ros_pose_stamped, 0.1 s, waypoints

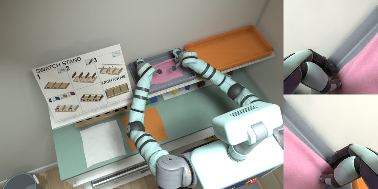R 649 -66 367, 26 0 -97, 97 0 26, 18, tips 13 24 105, 18 55 105, 3 55 105. L 658 137 367, 26 0 -97, -97 0 -26, 17, tips 13 -25 104, 17 -54 105, 3 -54 105. Base. Camera -154 376 1449, 51 -15 -85, -34 -94 -4
right_pose: {position: {x: 0.6493, y: -0.0662, z: 0.3671}, orientation: {x: 0.700, y: 0.702, z: 0.090, w: 0.093}}
right_gripper: {position: 0.0183}
right_thumb: {thumb_x: 0.0127, thumb_y: 0.0239, thumb_z: 0.1046}
right_index: {index_x: 0.0179, index_y: 0.0548, index_z: 0.1051}
right_middle: {middle_x: 0.0034, middle_y: 0.0547, middle_z: 0.1053}
left_pose: {position: {x: 0.6576, y: 0.1374, z: 0.3667}, orientation: {x: -0.702, y: 0.700, z: -0.091, w: 0.094}}
left_gripper: {position: 0.0169}
left_thumb: {thumb_x: 0.0129, thumb_y: -0.0247, thumb_z: 0.1043}
left_index: {index_x: 0.0174, index_y: -0.0543, index_z: 0.1054}
left_middle: {middle_x: 0.0035, middle_y: -0.0541, middle_z: 0.1049}
base: {forward: 0.0000, left: 0.0000, turn_left: 0.000}

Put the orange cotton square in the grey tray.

right_pose: {position: {x: 0.6569, y: -0.0666, z: 0.3694}, orientation: {x: 0.700, y: 0.701, z: 0.096, w: 0.097}}
right_gripper: {position: 0.0190}
right_thumb: {thumb_x: 0.0128, thumb_y: 0.0240, thumb_z: 0.1045}
right_index: {index_x: 0.0179, index_y: 0.0539, index_z: 0.1051}
right_middle: {middle_x: 0.0035, middle_y: 0.0542, middle_z: 0.1055}
left_pose: {position: {x: 0.6612, y: 0.1367, z: 0.3689}, orientation: {x: -0.701, y: 0.700, z: -0.096, w: 0.098}}
left_gripper: {position: 0.0183}
left_thumb: {thumb_x: 0.0128, thumb_y: -0.0240, thumb_z: 0.1046}
left_index: {index_x: 0.0174, index_y: -0.0544, index_z: 0.1053}
left_middle: {middle_x: 0.0035, middle_y: -0.0540, middle_z: 0.1053}
base: {forward: 0.0000, left: 0.0008, turn_left: 0.000}
